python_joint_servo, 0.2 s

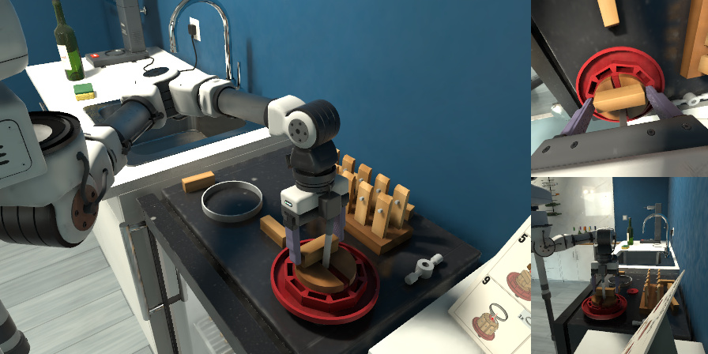R joints -41 93 82 126 82 86 11, 593 -177 89, -1 -14 -99, 99 -11 0, 90. Torso joints 655. Base. Camera 175 -510 568, 56 63 -54, 75 -67 0
arm.servo_j([-0.717, 1.621, 1.437, 2.204, 1.428, 1.506, 0.191])
arm.gripper.move(0.090)
torso.move(0.655)
base.move(0.000, 0.000, 0.000)

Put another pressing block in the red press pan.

arm.servo_j([-0.720, 1.639, 1.403, 2.196, 1.393, 1.524, 0.195])
arm.gripper.move(0.098)
